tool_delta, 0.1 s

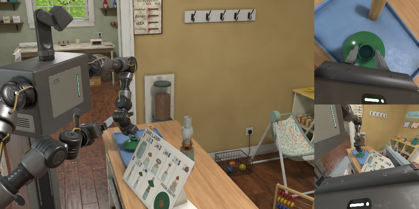R -232 471 1092, 24 7 97, 93 -31 -20, 110. L -146 855 1762, 31 85 42, 80 0 -60, 48. Camera 1712, 0 34 94, 100 1 0

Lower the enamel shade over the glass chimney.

R500499499 L523500463500500500490
